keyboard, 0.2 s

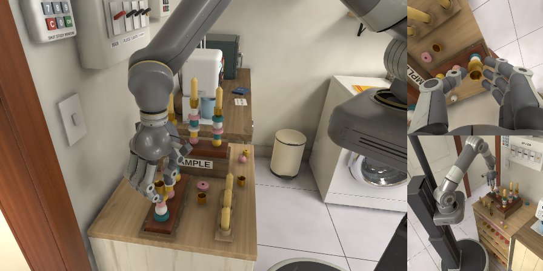R -103 420 503, 0 100 0, -64 0 -77, 36, tips 0 -30 176, 30 28 178, 0 29 178, -30 28 178. Base. Camera 564, 1 48 87, 100 -2 0

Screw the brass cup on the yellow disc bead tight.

> q24
